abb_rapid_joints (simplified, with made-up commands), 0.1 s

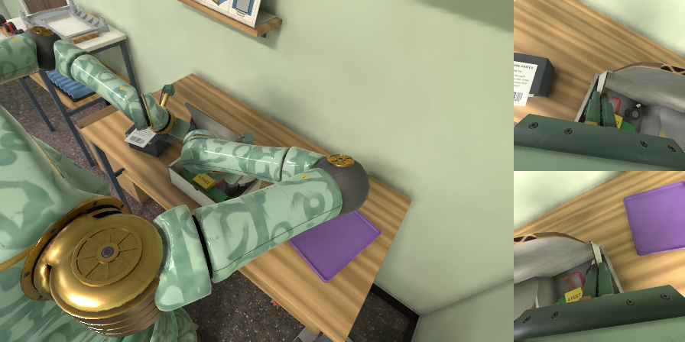R joints 95 36 -114 127 70 -105 155, 466 -166 187, 60 -16 -79, -33 -94 -7, 2. L joints 86 22 -101 113 68 -101 135, 496 42 188, 61 -2 -79, 6 -100 7, 2. Torso joints 330. Base. Camera 31 -388 779, 59 24 -77, 49 -87 11
T_ROB_R: MoveAbsJ [95.5,36.3,-113.6,127.3,70.3,-104.6,154.8], v10, fine, tool0;
T_ROB_R: g_MoveTo 1.7;
T_ROB_L: MoveAbsJ [86.2,21.6,-100.7,113.2,68.0,-101.2,135.1], v10, fine, tool0;
T_ROB_L: g_MoveTo 1.7;
Set_torso [330.4];
Set_base [0.0,0.0,0.0];

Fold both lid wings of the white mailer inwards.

T_ROB_R: MoveAbsJ [87.9,34.4,-116.1,130.4,60.1,-117.6,166.4], v400, fine, tool0;
T_ROB_R: g_MoveTo 0.0;
T_ROB_L: MoveAbsJ [81.9,21.4,-105.7,118.0,54.2,-106.7,144.3], v200, fine, tool0;
T_ROB_L: g_MoveTo 0.0;
Set_base [0.1,-0.1,0.0];
